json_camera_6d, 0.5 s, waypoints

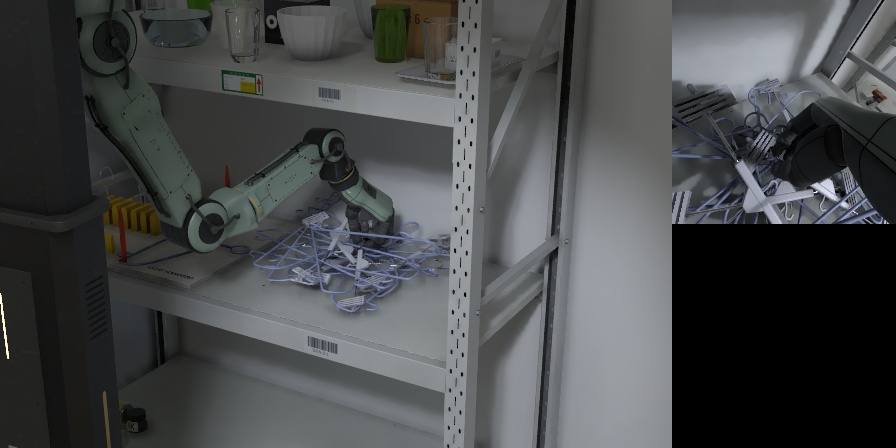R 60 29 2305, -17 78 61, 98 17 5, 6, tips 20 43 149, 31 68 150, 8 69 149, -14 49 80. Base. Camera 901, -1 -94 -35
{"arm": {"position": [0.060, 0.029, 2.305], "rotation": [0.066, -0.608, 0.791, 0.984, 0.172, 0.050], "gripper": 0.006, "thumb": [0.020, 0.043, 0.149], "index": [0.031, 0.068, 0.150], "middle": [0.008, 0.069, 0.149], "ring": [-0.014, 0.049, 0.080]}, "base": [0.000, 0.000, 0.000]}

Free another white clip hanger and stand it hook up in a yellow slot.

{"arm": {"position": [0.064, 0.035, 2.308], "rotation": [0.065, -0.603, 0.795, 0.982, 0.178, 0.055], "gripper": 0.000, "thumb": [0.020, 0.051, 0.147], "index": [0.030, 0.063, 0.149], "middle": [0.008, 0.063, 0.148], "ring": [-0.014, 0.049, 0.078]}, "base": [0.000, 0.000, 0.000]}
